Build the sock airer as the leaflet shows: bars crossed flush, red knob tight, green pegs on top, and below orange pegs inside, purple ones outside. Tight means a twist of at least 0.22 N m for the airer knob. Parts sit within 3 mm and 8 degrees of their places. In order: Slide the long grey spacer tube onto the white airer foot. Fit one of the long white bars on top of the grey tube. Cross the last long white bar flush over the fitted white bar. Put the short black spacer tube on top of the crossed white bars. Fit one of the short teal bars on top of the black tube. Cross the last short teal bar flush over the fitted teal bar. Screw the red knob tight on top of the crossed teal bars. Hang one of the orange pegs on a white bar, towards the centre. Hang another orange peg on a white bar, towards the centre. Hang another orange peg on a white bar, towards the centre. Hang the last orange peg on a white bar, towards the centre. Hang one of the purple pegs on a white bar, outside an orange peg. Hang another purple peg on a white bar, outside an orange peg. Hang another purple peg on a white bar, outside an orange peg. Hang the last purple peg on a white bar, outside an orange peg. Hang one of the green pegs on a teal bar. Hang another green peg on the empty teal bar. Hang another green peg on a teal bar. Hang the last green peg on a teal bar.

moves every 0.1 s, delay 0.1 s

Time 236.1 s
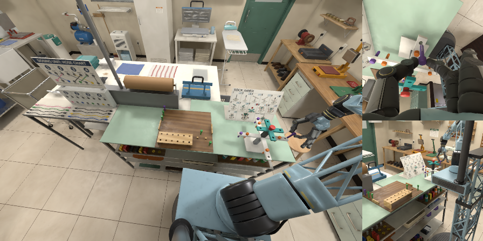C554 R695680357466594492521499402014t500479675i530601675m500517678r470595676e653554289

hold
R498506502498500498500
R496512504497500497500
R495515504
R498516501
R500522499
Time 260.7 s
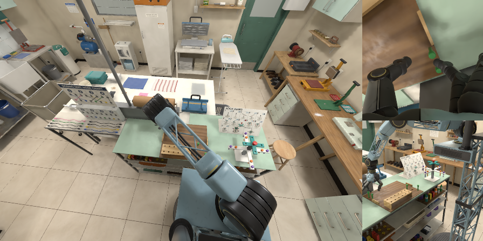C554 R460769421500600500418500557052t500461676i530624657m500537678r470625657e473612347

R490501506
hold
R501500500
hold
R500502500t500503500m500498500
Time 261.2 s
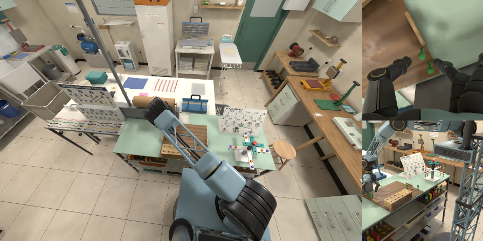C554 R457769423499600501419499558052t500461676i530624657m500537678r470625657e473614347

R500508499t500506500m500495500
R500515499500499501500t500509500m500491500
R500517499t500511500m500489500
R500515500t500512500m500488500
R500509499501499500500t500512500m500488500
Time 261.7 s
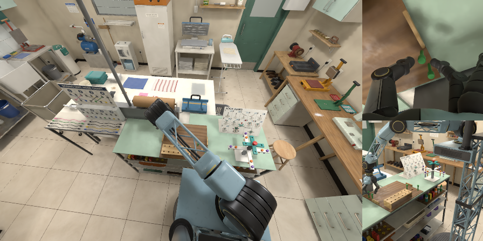C554 R457776423498600500418499558030t500472676i530624657m500525678r470625657e474620348

Rt500503499m500497499r500500501
Rt500506498i500496503m500492497r500496504
Rt500503500i500501500m500498500r500500501
Rt500501500i500501499m500499500
Rt500505498i500498502m500494498r500499501
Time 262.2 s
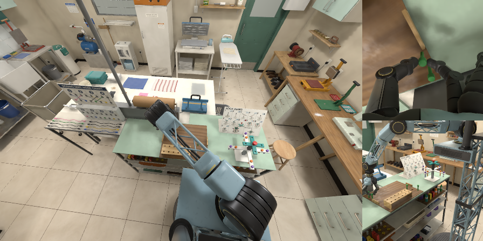C554 R457777423498600501418498557018t500478676i530623658m500520678r470624658e473620348

Rt500508497i500493506m500486495r500494505
Rt500509496m500485494r500491508
R501497500t500509497i500492506r500491507
R503488499500501500500i500492506m500486495r500492506
R509479497500502500500i500492505r500494505e499478497
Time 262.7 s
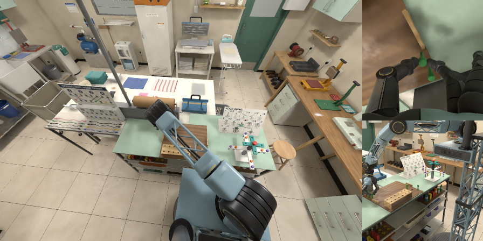C554 R457775422498600501418498557015t500479675i530614665m500518677r470611668e474618348

R526477491500504500500i500492505e506467501
R544479486500506500500i500492505r500499500e514462506
R557480483499508500500i500492505r500498501e522459510
R561480481499509500500i500492505r500495503e526460511
R562480480499509500500i500493504r500494504e530462512
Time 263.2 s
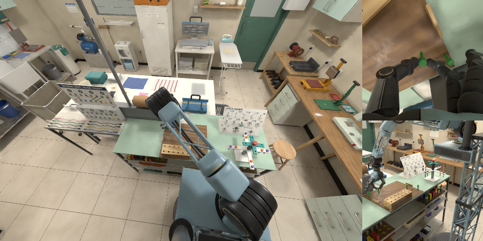C554 R479764416498600502425497566015t500479675i530602673m500518677r470607671e482598351

R562480480499509500500e533464512
R562480480499509500500
R563481480499509499500r500500499
R563481480499509499500
R562480480499509500500i500499500r500500499e542471508
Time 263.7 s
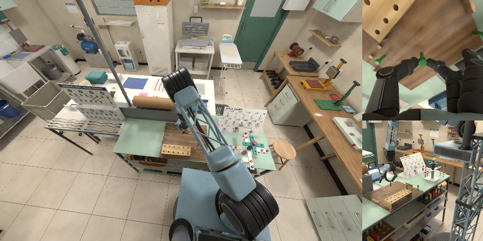C554 R512754405498600502437497578015t500479675i530598675m500518677r470602673e503579358

R561480481499509500500r500496502e544472507
R562480481499510500500i500499500r500494503e546474505
R562480481499510500500i500498501r500494503
R562481480499509500500
R562481480499509499500
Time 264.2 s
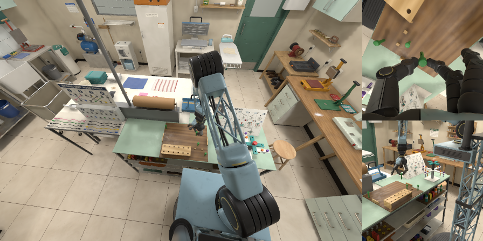C554 R544743395498600502451497587015t500479675i530595676m500518677r470596676e530564360

R562481480499509499500
R561480480499509500500e545480494
R562480480499509500500e544481492
R562481480499509500500e542482491
R562481481500508500500e539484489
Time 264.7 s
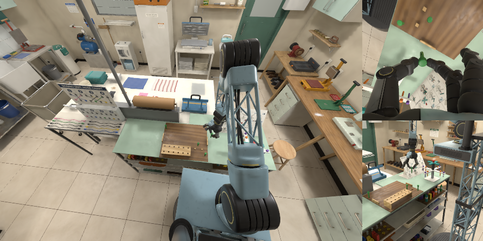C554 R576733385499600502466498594015t500479675i530595677m500518677r470596676e555554357

R562481480500508500500e536485488
R562482480500508500500e534487487
R561482480499508500500e533489487
R562483479499509499500e531491488
R562483480499512499500e527492489
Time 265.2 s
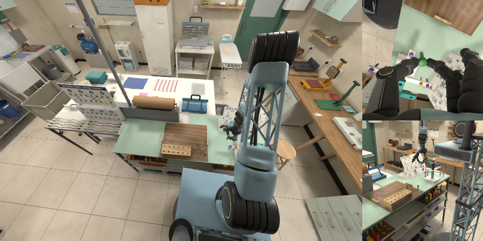C554 R608724375499600502480498598015t500479675i530595677m500518677r470596676e575547350

R561484480500515500500e523496491
R557485481500517500500e519498493
R550487483499517500500
R537490487499514499500
R524494492500509499500
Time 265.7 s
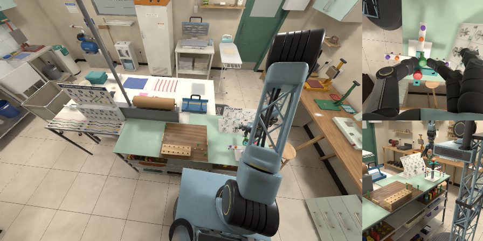C554 R636716366499600502508498600015t500479675i530595677m500518677r470596676e585545347

R511497496500504499500
hold
hold
hold
R500500500
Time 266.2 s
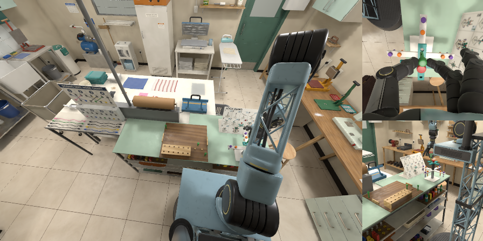C554 R639716365500600502511498599015t500479675i530595677m500518677r470596676e586545346

R500502500
R499509501501500501500
R499515501502500502500
R500516500
R501516500
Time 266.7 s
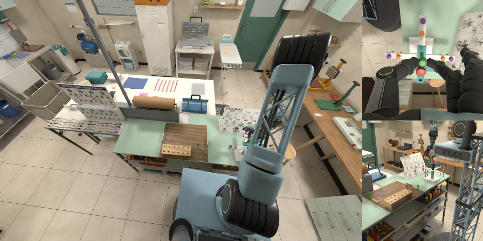C554 R638721365498600503511497599015t500479675i530595677m500518677r470596676e591548347

R499522500e513515507
R499528500
R500527500
R501520500
R500510500
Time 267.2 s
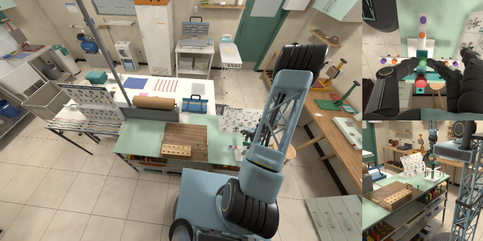C554 R638733365498600503511497599015t500479675i530595677m500518677r470596676e598556350

R499503500
hold
hold
Rt500506498m500490496r500499500
Rt500502499m500497499r500499500
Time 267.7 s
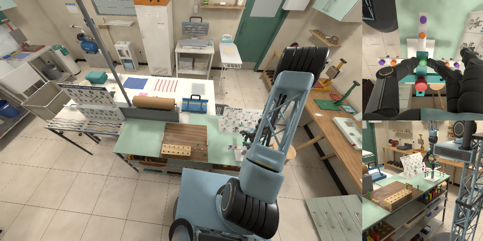C554 R638733365498600504511497599015t500479675i530595677m500518677r470595676e599557350

Rt500499500m500501500r500501500
Rr500501500
Rt500499500
R500498500t500498500m500501500
R500490500t500496500m500503500
R497481501500501500500t500491500i500511494m500508500r500511494
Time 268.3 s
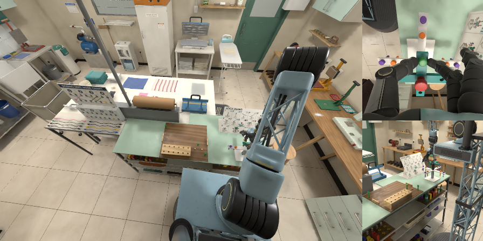C554 R638733365498600504511497599019t500477675i530595677m500520677r470596676e599556349

R484483503500506500500t500489500i500517491m500511500r500517490
R467494506500510500500t500488501i500517490m500513501r500518489e471493506
R453510510499514500500t500490501i500516489m500510501r500516489e470503513
R445522512499517500500i500513490r500513490e473511517
R442527512499518500500t500496500i500511491m500503500r500509493
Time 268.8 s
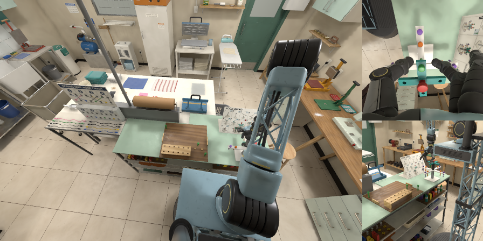C554 R624730368499600504527497596047t500464676i530615665m500535678r470617663e586554353

R442527512499518500500r500505495
R442527511500518500500
R443527512500517500500r500501499e488517514
R452522510500515500500i500501499e491516512
R460518509500512500500e496513509
